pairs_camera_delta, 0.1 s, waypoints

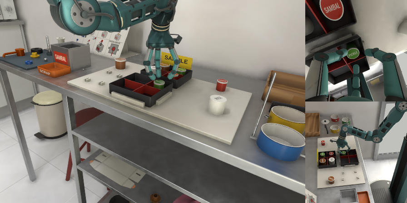R 28 -94 712, 3 97 25, 16 24 -96, 51, tips 0 -34 152, 29 17 152, -28 16 152. Base. Camera 1173, 6 -89 -46

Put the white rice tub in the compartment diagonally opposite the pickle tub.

position x=+43 y=+13 z=-35 rotation rx=+4.2 ry=-15.3 rz=-2.5 grip=+15 thumb thumb_x=+0 thumb_y=-7 thumb_z=+0 index index_x=+6 index_y=+4 index_z=+0 middle middle_x=-7 middle_y=+4 middle_z=+0 | base forward=+0 left=+0 turn_left=+0.0
